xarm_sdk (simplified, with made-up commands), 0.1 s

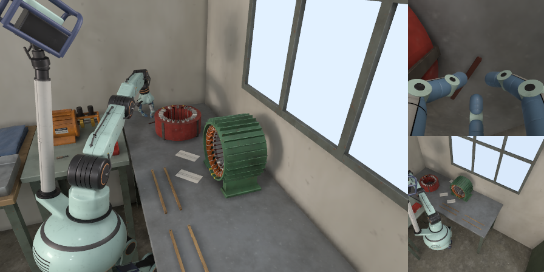R 602 361 61, 14 -3 -99, 26 97 0, 27, tips 0 -21 147, 19 11 147, -18 11 147. Base. Camera -467 -828 810, 70 51 -50, 60 -80 2
arm.set_servo_cartesian([601.8, 360.8, 60.6, 179.8, 8.2, 165.0])
arm.set_gripper_position(160)
arm.move_thumb(0.0, -21.2, 146.6)
arm.move_index(18.5, 10.8, 146.9)
arm.move_middle(-18.5, 11.1, 147.0)
base.move(0.0, 0.0, 0.0)

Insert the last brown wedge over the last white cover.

arm.set_servo_cartesian([602.1, 361.1, 40.8, 179.8, 8.2, 165.0])
arm.set_gripper_position(162)
arm.move_thumb(0.0, -21.8, 146.9)
arm.move_index(18.9, 11.0, 146.9)
arm.move_middle(-19.0, 11.5, 147.0)
base.move(-0.1, -0.1, 0.0)
